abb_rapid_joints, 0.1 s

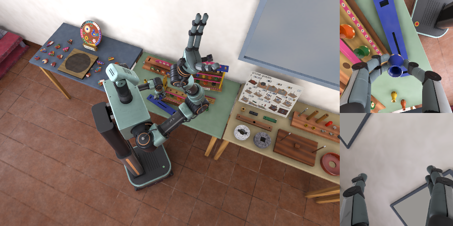R joints 103 -10 102 -35 -41 -76, 320 -259 2087, 22 -31 93, 15 95 28, 126, tips 0 -75 146, 12 74 147, -12 74 147. L joints -18 14 107 12 -87 14, 322 304 890, 3 2 -100, -98 -17 -3, 27, tips 0 22 145, 12 -22 147, -12 -22 146. Torso joints 921. Base. Camera 61 -634 2553, 15 41 -90, 92 -39 -3
T_ROB_R: MoveAbsJ [103.2,-10.0,101.5,-35.4,-40.5,-75.9], vmax, fine, tool0;
T_ROB_R: g_MoveTo 126.1;
T_ROB_R: Set_thumb [0.0,-74.9,145.6];
T_ROB_R: Set_index [11.5,73.7,146.7];
T_ROB_R: Set_middle [-11.5,73.7,146.7];
T_ROB_L: MoveAbsJ [-18.4,13.8,106.8,12.0,-86.5,14.1], vmax, fine, tool0;
T_ROB_L: g_MoveTo 27.2;
T_ROB_L: Set_thumb [0.0,22.3,145.4];
T_ROB_L: Set_index [11.5,-22.2,146.6];
T_ROB_L: Set_middle [-11.5,-21.8,146.4];
Set_torso [920.7];
Set_base [0.0,0.0,0.0];

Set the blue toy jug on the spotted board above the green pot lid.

T_ROB_R: MoveAbsJ [103.2,-10.1,101.5,-35.4,-40.5,-76.0], vmax, fine, tool0;
T_ROB_R: Set_index [11.5,73.6,146.8];
T_ROB_R: Set_middle [-11.5,73.6,146.8];
T_ROB_L: MoveAbsJ [-11.0,10.3,105.6,8.8,-93.1,22.7], vmax, fine, tool0;
T_ROB_L: g_MoveTo 12.5;
T_ROB_L: Set_thumb [0.0,11.7,141.8];
T_ROB_L: Set_index [11.5,-12.7,143.9];
T_ROB_L: Set_middle [-11.5,-13.2,143.6];
